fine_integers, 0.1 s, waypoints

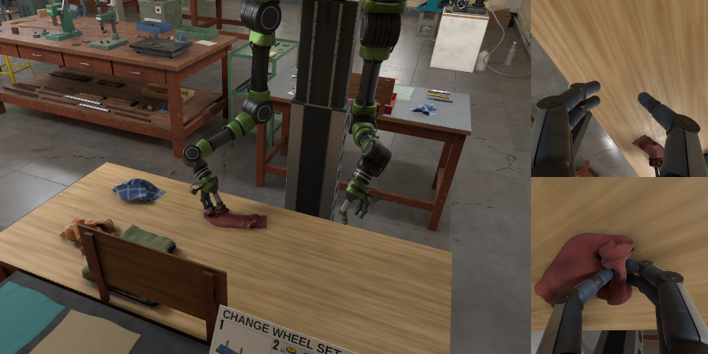R 396 -280 822, 8 21 -97, -33 -92 -23, 16, tips 0 -18 146, 12 16 147, -12 16 147. L 416 274 973, 0 0 -100, 87 -50 0, 52, tips 0 35 145, 12 -34 146, -12 -35 146. Base. Camera 1589 392 1832, -79 -30 -53, -37 93 3
39620,-27971,82209,-28716,4977,-574,1645,0,-1791,14571,1151,1575,14690,-1151,1554,14682,41637,27422,97302,27164,15772,-41,5225,0,3493,14545,1152,-3421,14644,-1152,-3463,14616,0,0,0

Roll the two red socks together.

39662,-27821,82095,-28505,4949,-565,0,0,-1413,14532,1151,1111,14676,-1152,1153,14671,41600,27514,97304,27256,15687,-8,5209,0,3479,14557,1151,-3507,14625,-1151,-3508,14622,-15,80,1
